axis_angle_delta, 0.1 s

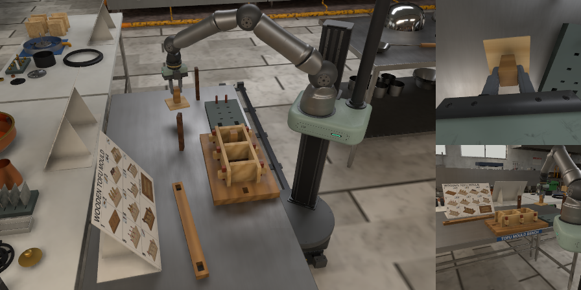R 186 -630 160, 0 -1 -100, -75 66 -1, 30. Base. Camera 1421 211 969, -71 -36 -61, -45 90 -1

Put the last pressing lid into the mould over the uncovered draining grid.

position: 2.7 4.7 2.3; rotation: 0.55 0.19 -0.82 1.2; gripper: 2.0
base: 0.0 0.0 0.0
